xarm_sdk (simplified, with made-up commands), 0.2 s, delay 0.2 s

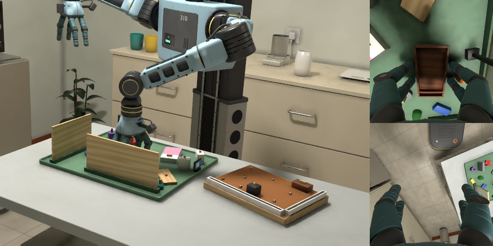R 432 -196 294, 0 0 -100, 0 100 0, 112, tips 19 -66 131, 19 66 131, -19 66 131, -19 -66 131. L 487 270 24, 0 0 -100, 98 19 0, 66, tips 19 41 131, 19 -41 131, -19 -41 131, -19 41 131. Base. Camera 1240 1401 577, -61 -73 -31, -78 63 6
right.set_servo_cartesian([432.0, -196.4, 294.4, -180.0, -0.1, 180.0])
right.set_gripper_position(850)
right.move_thumb(18.6, -65.9, 131.2)
right.move_index(18.6, 65.7, 131.2)
right.move_middle(-18.6, 65.7, 131.2)
right.move_ring(-18.6, -65.7, 131.2)
left.set_servo_cartesian([487.0, 269.6, 24.4, 180.0, 0.0, 100.7])
left.set_gripper_position(503)
left.move_thumb(18.6, 41.2, 131.0)
left.move_index(18.6, -41.1, 131.2)
left.move_middle(-18.6, -41.4, 130.9)
left.move_ring(-18.6, 41.2, 131.2)
base.move(0.0, 0.0, 0.0)

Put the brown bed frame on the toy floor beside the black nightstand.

right.set_servo_cartesian([431.9, -196.4, 294.4, -180.0, -0.1, 180.0])
left.set_servo_cartesian([486.9, 268.9, 24.4, 179.9, 0.0, 100.7])
left.set_gripper_position(426)
left.move_thumb(18.6, 36.2, 131.0)
left.move_index(18.6, -36.1, 131.2)
left.move_middle(-18.6, -36.4, 130.9)
left.move_ring(-18.6, 36.2, 131.2)
